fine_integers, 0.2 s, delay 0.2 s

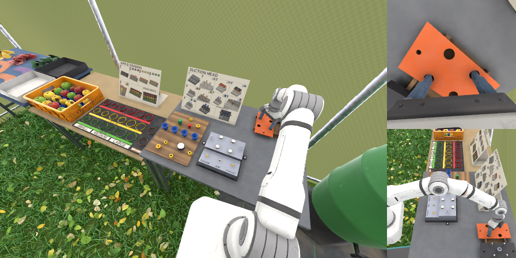R 756 -102 36, 0 0 -100, 78 63 0, 88. Base. Camera -3 172 737, 62 19 -76, 29 -96 0
75555,-10195,3638,-13499,-28346,-29,8832,0,0,0

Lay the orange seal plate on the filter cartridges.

74247,-9053,6008,-13063,-28542,-26,7855,1,0,1
